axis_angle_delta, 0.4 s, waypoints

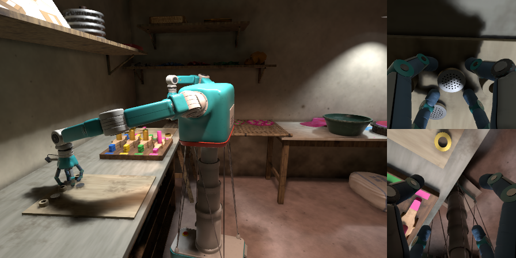R 344 -328 232, 1 -1 -100, -100 7 -1, 87, tips 0 -50 123, 51 0 123, 0 50 123, -50 0 123. L 546 471 22, 0 0 -100, 85 -53 0, 48, tips 0 31 123, 31 0 123, 0 -31 123, -31 0 123. Base. Camera -245 1202 499, 26 -93 -25, -96 -27 -1

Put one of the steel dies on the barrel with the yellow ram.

right position: 0.0 0.0 0.0; gripper: 8.7; index: 0.0 0.0 0.0; middle: 0.0 0.0 0.0; ring: 0.0 0.0 0.0
left position: 0.0 0.0 -0.2; rotation: -0.23 0.97 0.00 0.1; gripper: 3.6; thumb: 0.0 -0.7 0.0; index: -0.6 0.0 0.0; middle: 0.0 0.6 0.0; ring: 0.8 0.0 0.0
base: 0.0 0.0 0.0
